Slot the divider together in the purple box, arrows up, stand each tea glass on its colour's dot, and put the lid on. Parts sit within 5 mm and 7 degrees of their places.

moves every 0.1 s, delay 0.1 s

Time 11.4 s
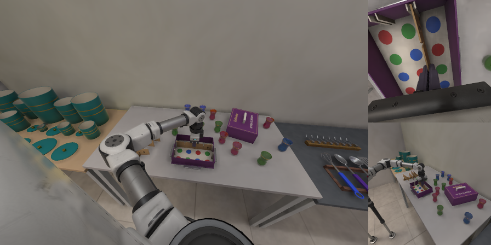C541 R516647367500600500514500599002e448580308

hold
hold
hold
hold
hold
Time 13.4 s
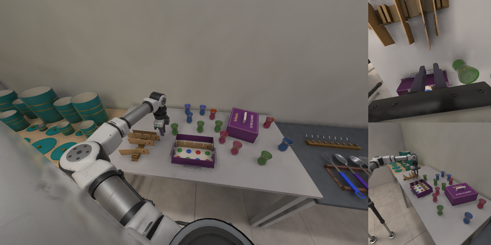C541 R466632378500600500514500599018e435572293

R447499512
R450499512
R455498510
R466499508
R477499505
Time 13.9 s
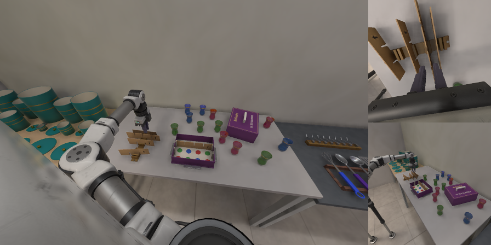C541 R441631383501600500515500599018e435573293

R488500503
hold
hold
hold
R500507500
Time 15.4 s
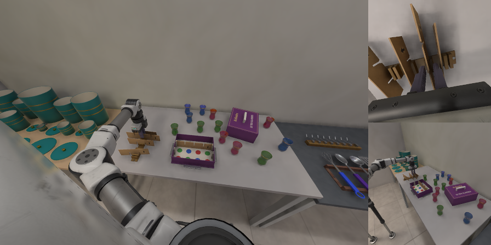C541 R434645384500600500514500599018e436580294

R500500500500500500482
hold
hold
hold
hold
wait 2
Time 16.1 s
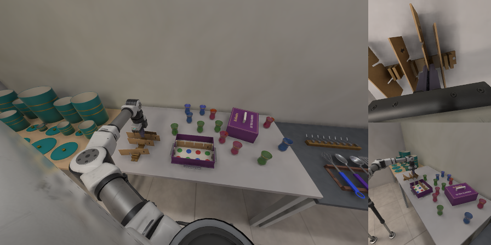C541 R434645384500600500514500599002e436580294

hold
R500490500
R500480500
R500467500
R503461499
R514461494
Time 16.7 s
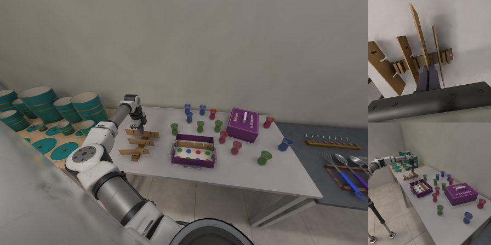C541 R434636384500600500514500599002e436576294

R528469488500500501500
R540479483e493490489
R548486481e494495491
R551493480
R552496479499500500500
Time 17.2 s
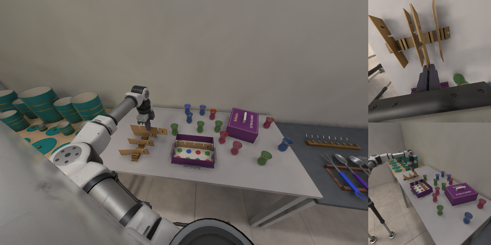C541 R451624377499600501514500599002e433569289

R552498479
R552499479
R552500479500499500500
R552501479500499501500
R552502480
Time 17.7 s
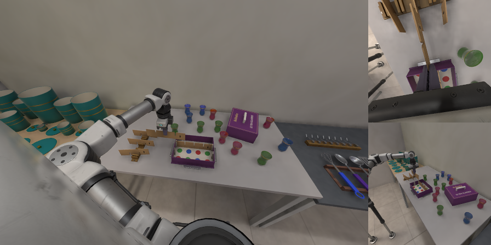C541 R477623367498600500514500599002e433567289

R551505480
R551507480500500500500e510503515
R550509480e512506518
R548510481500500501500
R542510483
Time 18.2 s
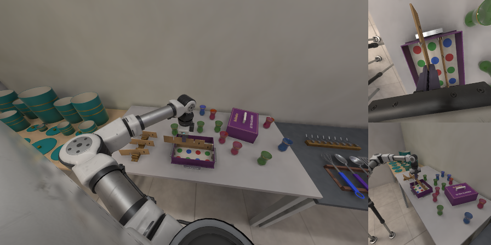C541 R503626357497600501513500599002e437567295

R531509487
R519507492
R509505497
R503502499
hold
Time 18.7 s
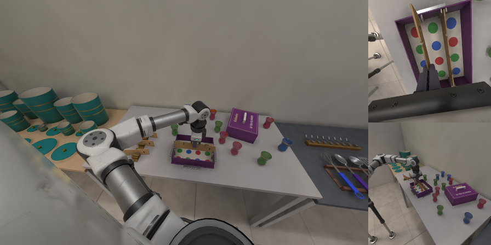C541 R515630352496600501513500599002e443568302

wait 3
R500502501
R500504502
R500505501
R500505500
R500505500
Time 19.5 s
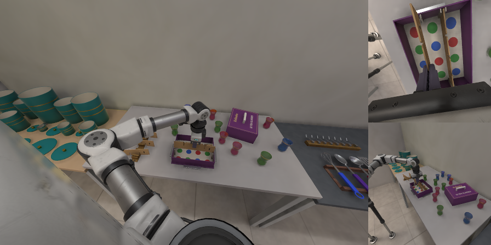C541 R515631353496600500513500599002e443569302

R501505500
R501505500500500499500
R500504500500500498500
R499505500500500497500
R499505500500500496500
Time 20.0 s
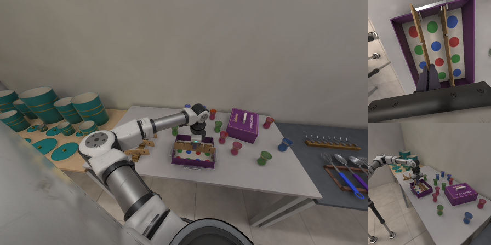C541 R515634353497600500513500599002e442570302

hold
hold
hold
hold
hold
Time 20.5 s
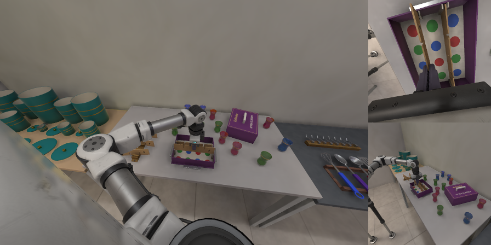C541 R515635353501600500513499599002e441572300

R500507500
R500513500
R500518500
R499518500
R499516500
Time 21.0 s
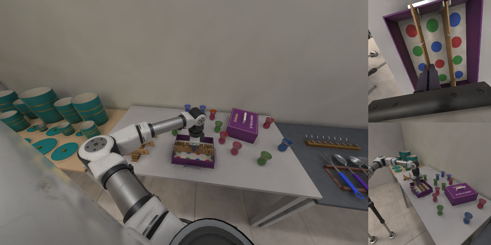C541 R515639353501600500513499599002e441574300

R500514500
R500511500
R500509500500500500516
R500506500
hold
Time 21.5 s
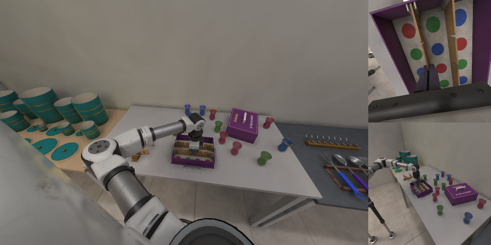C541 R515646353501600500513499599002e441578301

hold
hold
hold
R500499500
hold
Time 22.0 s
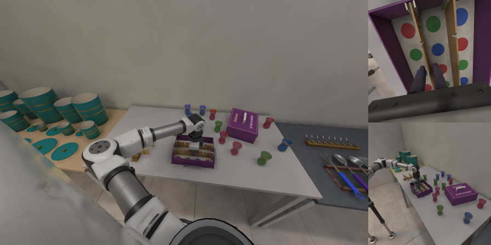C541 R515647353501600500513499599018e441578301

hold
hold
hold
R500490500
R498480500
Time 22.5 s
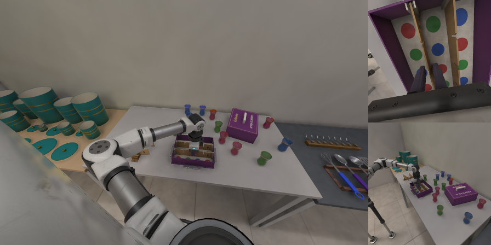C541 R515647353501600500513500599018e441578301

R490469500
R480467500499499500508
R463477501499497500500e483491477
R450490501500497500500e478500469
R443498501500497500500
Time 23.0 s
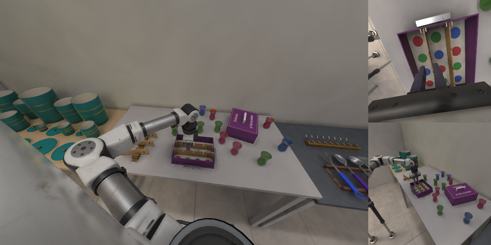C541 R504634353501600500511500599018e437571296

R442499500500497500500
R442500500500496501500
R442500501500496501500
R442499501500496500500
R442499501500497500500
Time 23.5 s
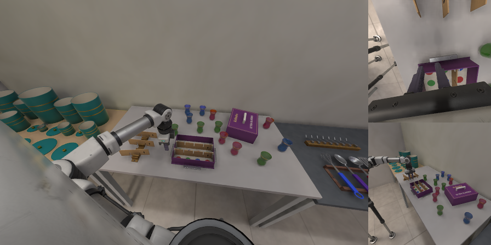C541 R475634353501600500505500600026e427572278

R442499501500497500500
R441499501500497501500
R441499501500496501500
R442499501500496501500e496503486
R446499501500497500500
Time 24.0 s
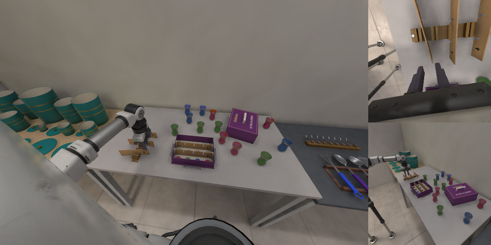C541 R445633354501600500499500600026e423572267

R451499501500497500500
R462499501
R474500501
R487500501500499501500
hold
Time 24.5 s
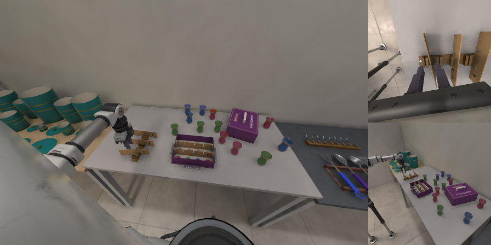C541 R426632354501600500496500600026e422572264

hold
hold
R502507500
R504514500
R504520501
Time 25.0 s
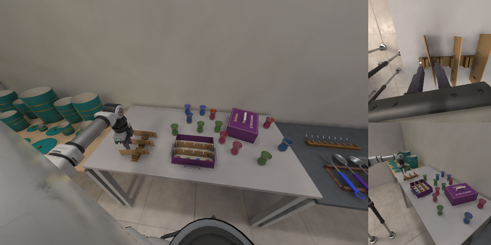C541 R425634354500600500495500600026e422572264

R503521501
R502520500
R501517500
R501514500
R500512500
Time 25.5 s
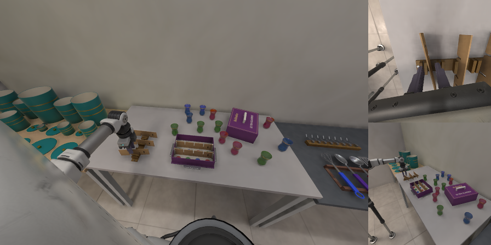C541 R427643354500600500495500600026e422577264

R500508500
hold
hold
R500500500500501500474
hold
hold
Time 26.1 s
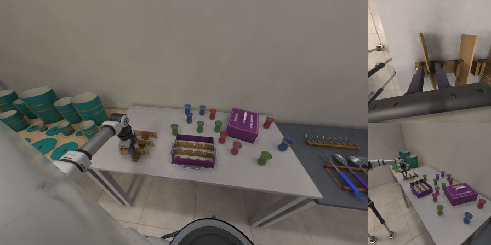C541 R427646354500600500495500600026e422578265

hold
hold
hold
hold
hold
R500489500
